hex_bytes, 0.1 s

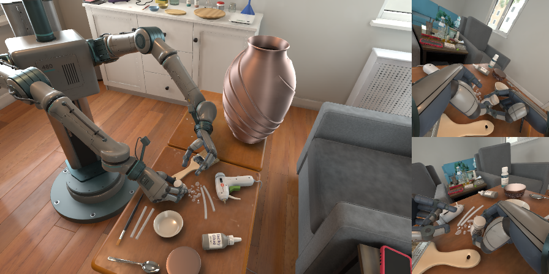R -49 640 482, 67 66 35, 47 -1 -88, 22, tips 16 30 121, 25 67 123, 6 66 122, -8 28 65, -17 31 56. L -13 584 523, -57 46 -68, -77 0 64, 19, tips 15 -21 122, 15 -74 123, 6 -36 87, -9 -32 79, -18 -32 70. Camera 661, 4 65 76, 100 -5 0

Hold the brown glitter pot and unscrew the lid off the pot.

800800800800800800EC48007E880C8008008007FA80B80C800800800800800800800800800800800800CA1800800800800800800800800800800800800800800800
